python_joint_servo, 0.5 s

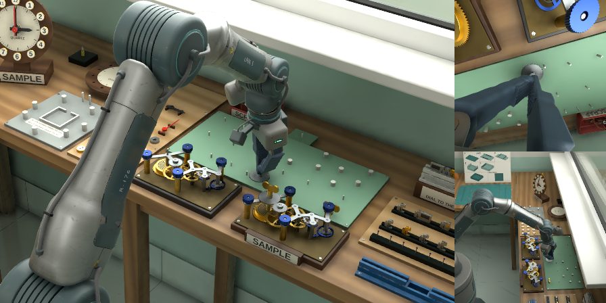R joints 13 34 92 0 43 33, 648 -145 15, 18 -4 -98, 72 69 10, 0. Torso joints 25. Base. Camera -617 -438 934, 79 24 -56, 32 -95 5
arm.servo_j([0.231, 0.595, 1.602, 0.003, 0.758, 0.582])
arm.gripper.move(0.000)
torso.move(0.025)
base.move(0.000, 0.000, 0.000)

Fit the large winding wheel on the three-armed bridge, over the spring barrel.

arm.servo_j([0.247, 0.555, 1.682, -0.005, 0.727, 0.768])
